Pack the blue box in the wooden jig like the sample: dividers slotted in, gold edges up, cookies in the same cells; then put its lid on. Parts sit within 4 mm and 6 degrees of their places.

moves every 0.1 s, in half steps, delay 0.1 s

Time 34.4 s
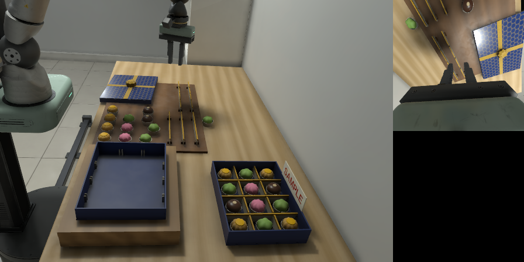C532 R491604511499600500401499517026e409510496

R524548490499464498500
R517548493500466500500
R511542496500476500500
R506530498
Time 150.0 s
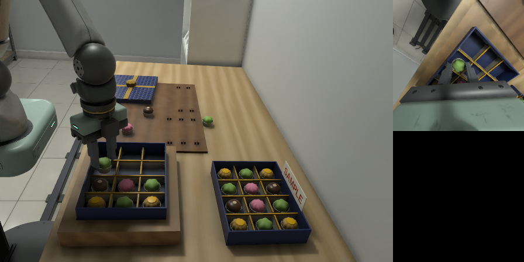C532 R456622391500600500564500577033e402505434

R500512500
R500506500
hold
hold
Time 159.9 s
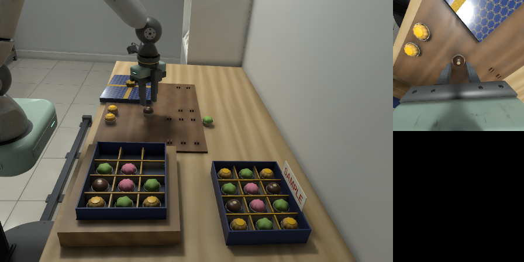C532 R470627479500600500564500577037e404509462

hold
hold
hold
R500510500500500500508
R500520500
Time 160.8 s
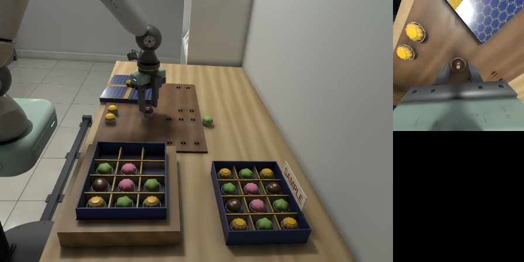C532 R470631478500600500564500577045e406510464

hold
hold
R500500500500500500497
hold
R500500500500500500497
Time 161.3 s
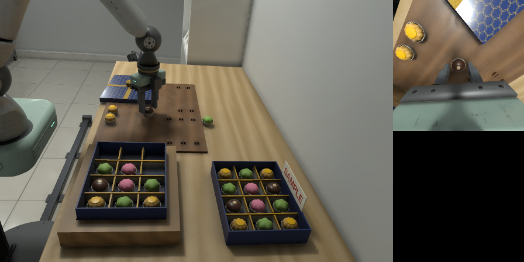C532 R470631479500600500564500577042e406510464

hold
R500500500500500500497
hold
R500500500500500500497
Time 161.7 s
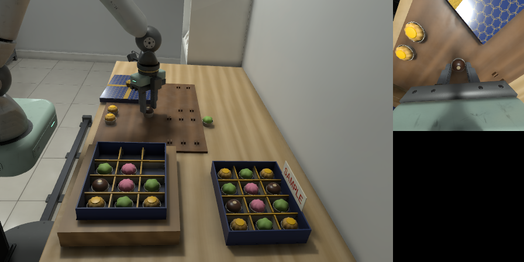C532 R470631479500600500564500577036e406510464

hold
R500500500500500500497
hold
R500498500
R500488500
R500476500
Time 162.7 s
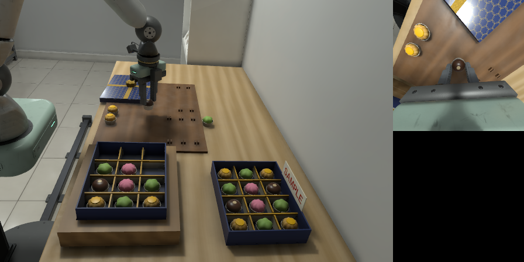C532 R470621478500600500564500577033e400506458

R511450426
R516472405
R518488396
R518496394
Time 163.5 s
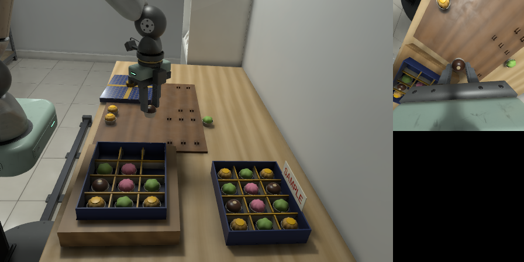C532 R477611437500600500564500577033e402505446

R518500394
R518500394
R518502396
R517506396e544520480
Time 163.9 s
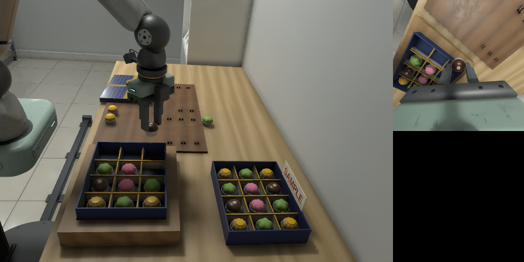C532 R480611416500600500564500577033e407506442

R517512407
R513520426
R506534457
R503542486
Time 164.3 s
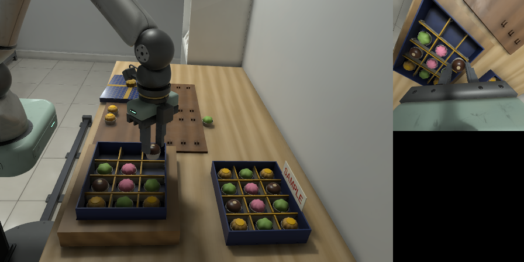C532 R484615395500600500564500577033e418512437

R500540500
R500534500
R500528500
R501518502
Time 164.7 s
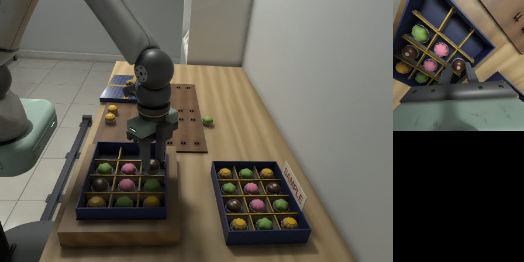C532 R484623394500600500564500577033e422514436

R498508501
hold
R500500500
hold
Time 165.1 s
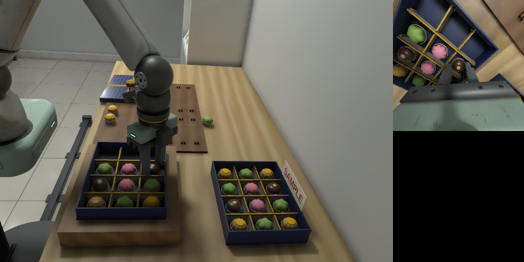C532 R484625394500600500564500577033e422514436

R500500500500500500503
hold
hold
R500490500
R497480499
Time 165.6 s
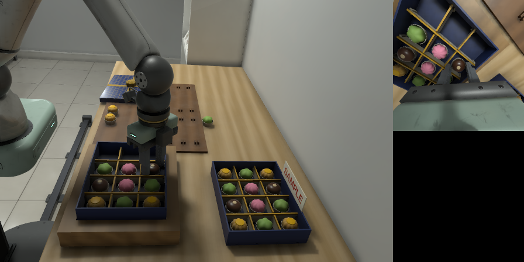C532 R484625394500600500564500577036e422514436

R494468500
R491460506
R480464530
R465474557
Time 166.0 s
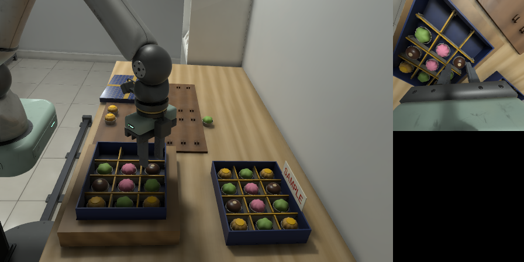C532 R482617395500600500564500577036e415510437

R453484577
R447494588
R445498593
R445500593
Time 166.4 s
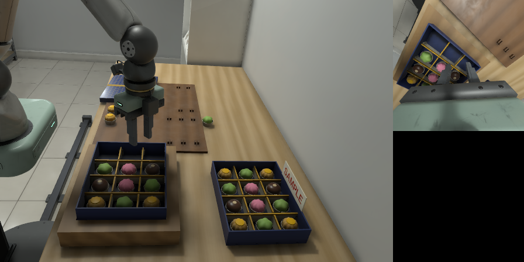C532 R472615413500600500564500577036e400504441

R444500591
R444500591
R445500593
R445500593
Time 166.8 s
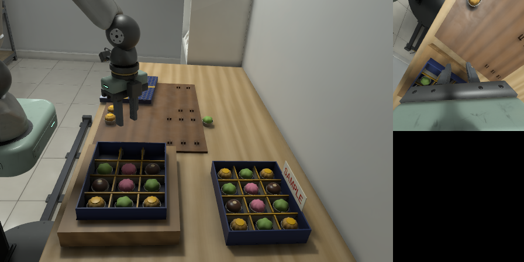C532 R459614433500600500564500577036e386500440

R446506591
R448514590
R452530584
R457544571
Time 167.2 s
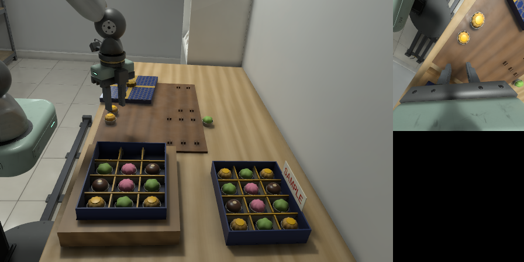C532 R448617454500600500564500577036e380500440

R473548545
R487542520
R496526506
hold
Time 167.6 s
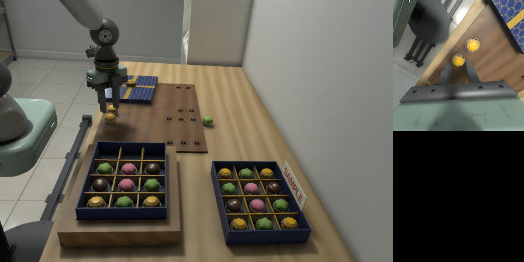C532 R442626462500600500564500577036e385501444

hold
hold
R500518500500500500509
R500534500
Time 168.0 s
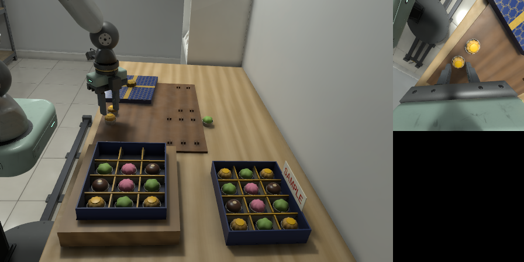C532 R443627462500600500564500577036e386501445

R500534500
R500522500
R500510500
hold
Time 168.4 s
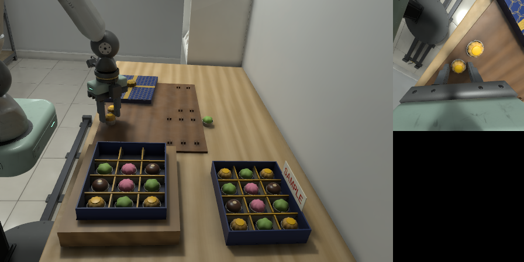C532 R442634462500600500564500577045e391502448

hold
hold
R500500500500500500497
hold
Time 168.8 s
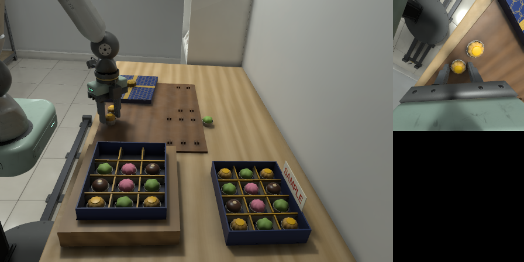C532 R442634462500600500564500577042e390502448

R500500500500500500497
hold
R500500500500500500497
hold
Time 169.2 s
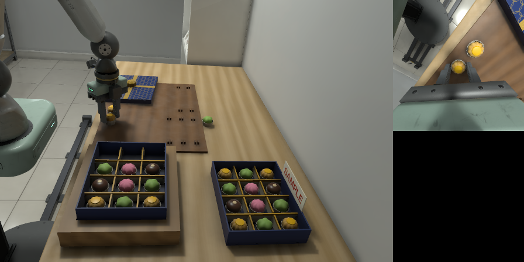C532 R442634462500600500564500577036e390502448

R500500500500500500497
hold
R500494500
R500482500
R500466500500500500497
R500450500
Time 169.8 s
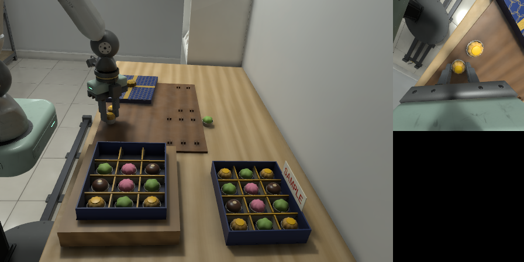C532 R442631462500600500564500577034e387501446

R503438490
R508432471
R513442445
R516462422500500500497
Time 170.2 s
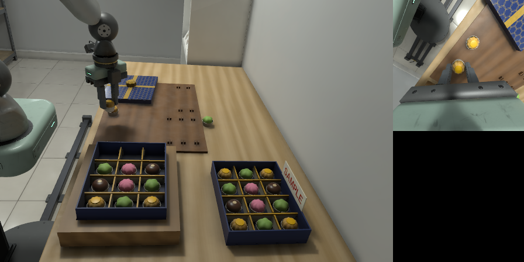C532 R444617458500600500564500577032e376499437

R521480408
R523492400
R523498400
R523500400
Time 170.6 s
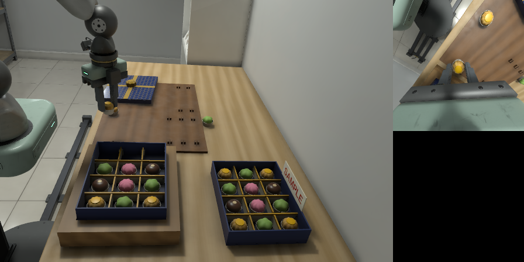C532 R448613437500600501564499577031e376499435

R523502400
R523504400
R519510408
R517518420498500501497
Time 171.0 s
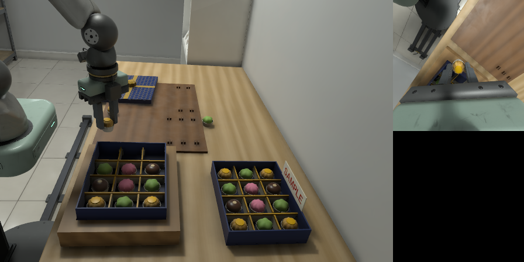C532 R453614415500600501564499577031e385500436

R512528444e557510514
R505538474e549510515
R503540497e539510510
R500538500e531510507
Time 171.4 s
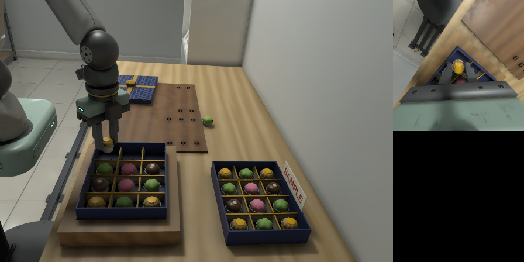C532 R455620405500600500564500577031e396503439

R498532501
R498522501
R500514500
R500506500
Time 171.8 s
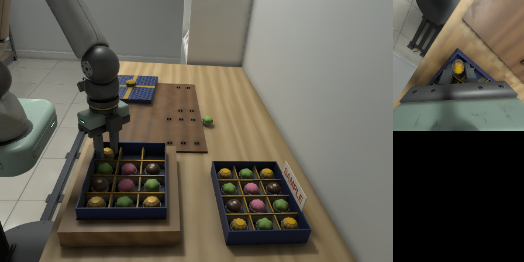C532 R455626405500600500564500577030e400504440

hold
hold
R500500500500500500507
hold
hold
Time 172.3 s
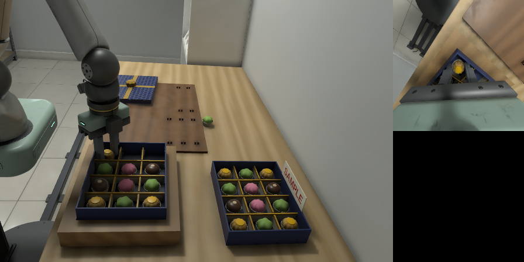C532 R455627405500600500564500577036e401504440

hold
R500494500
R500482500
R504468499
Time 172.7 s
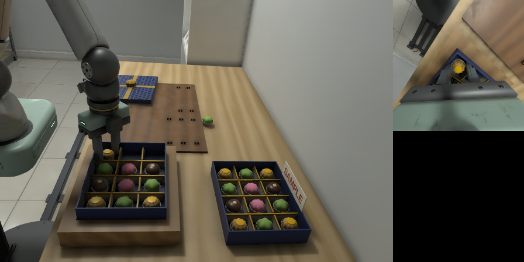C532 R455626405500600500564500577037e400504440

R509456494
R520456507
R539466534
R555480556
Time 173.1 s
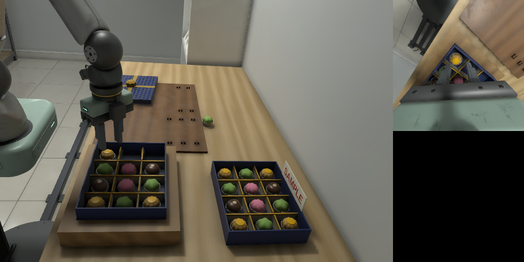C532 R459616408500600500564500577037e395502440

R562490570
R567496575
R568500574
R568500574
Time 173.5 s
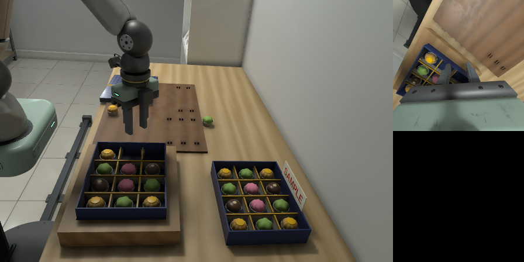C532 R474615424499600500564501577037e403505446

R568500574
R568500574
R568500572
R568500574
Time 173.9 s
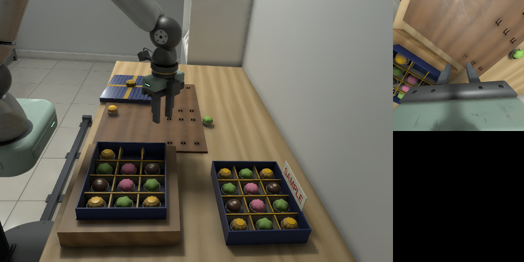C532 R487615438499600500564501577037e410509452

R568502574
R567502575e542536541
R568502572e542540541
R568506572
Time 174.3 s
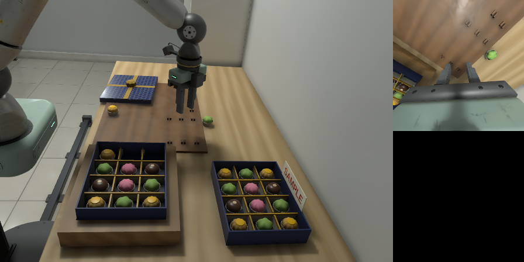C532 R502615455499600500564501577037e420516460

R568514572
R561528566
R551546557
R537552539
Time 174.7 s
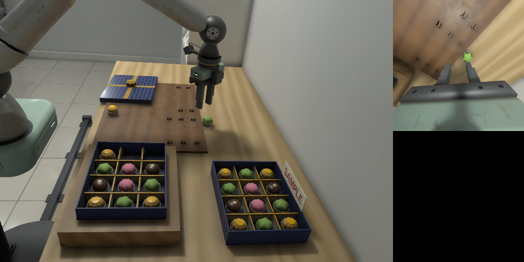C532 R518621471499600500564501577037e433530469

R521548520
R507534506
R501514502
R500502500
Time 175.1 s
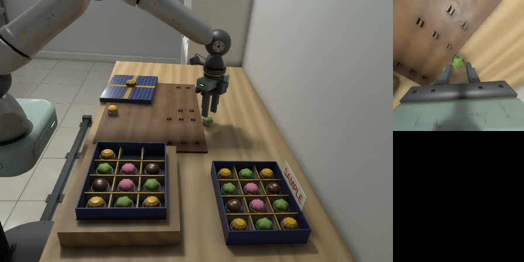C532 R520629474499600500564500577037e437535471

hold
hold
R500510500500500500508
R500518500
R500522500
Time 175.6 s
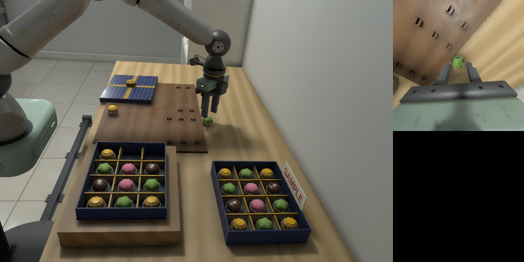C532 R520630474500600500564500577045e438536471

R499518498
R500512500
R500504500
hold
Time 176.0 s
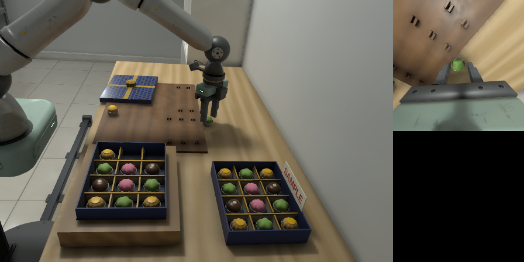C532 R520633474500600500564500577045e438537471

hold
R500500500500500500497
R500500500500500500496
R500500500500500500497
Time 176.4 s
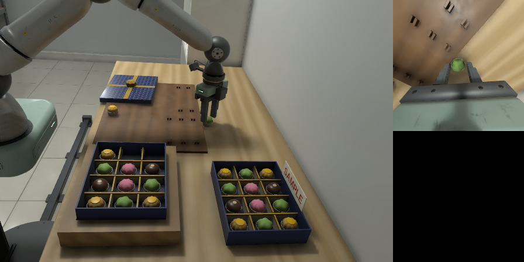C532 R520633474500600500564500577041e438537471

hold
R500500500500500500497
hold
R500500500500500500497
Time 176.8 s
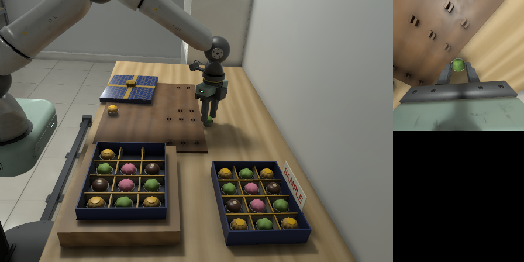C532 R520633474500600500564500577034e438537471

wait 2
R500500500500500500497
R500494500
R500482500
R500466500
R500450500
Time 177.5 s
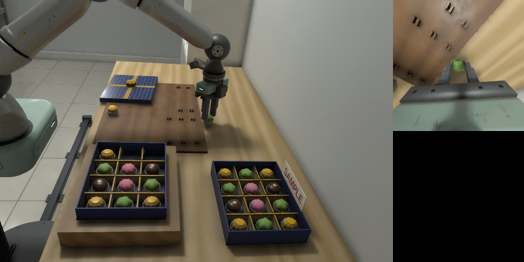C532 R520629474500600500564500577033e437535471

R493434494
R483424479
R468430457
R450454434
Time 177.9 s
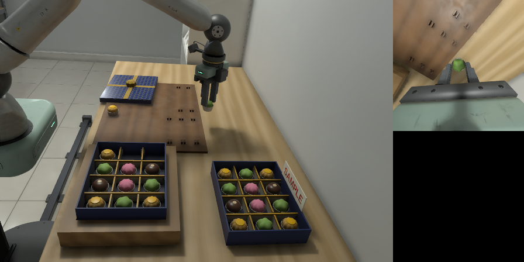C532 R518616471500600500564500577033e433530469

R440474421
R436488416
R435498414e455458468
R433500413e457464468
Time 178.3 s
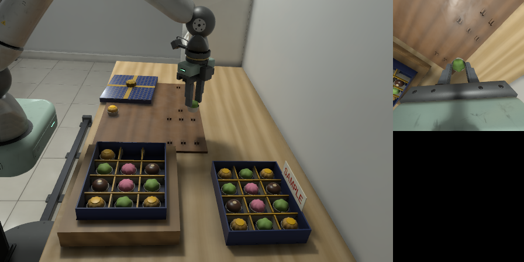C532 R504611453500600500564500577033e423518461

R433500415e457468463
R435500414e459470463
R435500414e461472462
R435500414e461476462
